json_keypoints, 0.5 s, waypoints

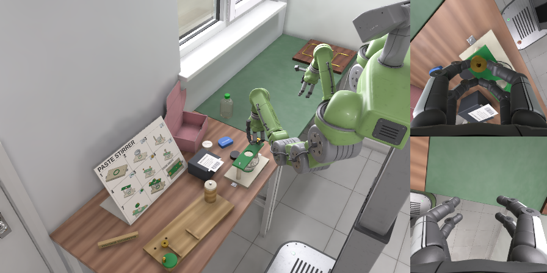R 386 -500 269, 24 -24 -94, 27 -91 30, 66, tips 19 -41 147, 18 41 147, -18 41 147, -18 -41 146. L 473 -155 130, 0 0 -100, -78 63 0, 22, tips 18 19 146, 18 -19 146, -18 -6 142, -18 6 142. Base. Camera -28 1017 1275, 41 -62 -67, -83 -56 0
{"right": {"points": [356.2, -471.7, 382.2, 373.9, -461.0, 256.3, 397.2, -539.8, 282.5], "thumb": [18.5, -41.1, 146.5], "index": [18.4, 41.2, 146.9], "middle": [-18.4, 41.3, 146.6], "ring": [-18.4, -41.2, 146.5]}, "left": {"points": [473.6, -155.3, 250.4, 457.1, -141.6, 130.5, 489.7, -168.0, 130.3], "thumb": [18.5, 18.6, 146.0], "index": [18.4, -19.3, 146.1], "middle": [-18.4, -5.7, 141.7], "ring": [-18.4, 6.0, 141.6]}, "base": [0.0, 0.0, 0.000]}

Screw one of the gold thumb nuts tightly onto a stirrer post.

{"right": {"points": [356.4, -471.9, 382.0, 374.1, -461.4, 256.1, 397.4, -540.0, 282.3], "thumb": [18.5, -41.2, 146.5], "index": [18.4, 41.4, 146.8], "middle": [-18.4, 41.6, 146.7], "ring": [-18.4, -41.5, 146.5]}, "left": {"points": [478.2, -175.0, 249.3, 483.3, -163.0, 129.2, 474.7, -188.5, 129.4], "thumb": [18.4, 2.0, 139.3], "index": [18.4, 4.7, 136.1], "middle": [-18.4, 3.8, 137.4], "ring": [-18.4, -3.7, 137.3]}}
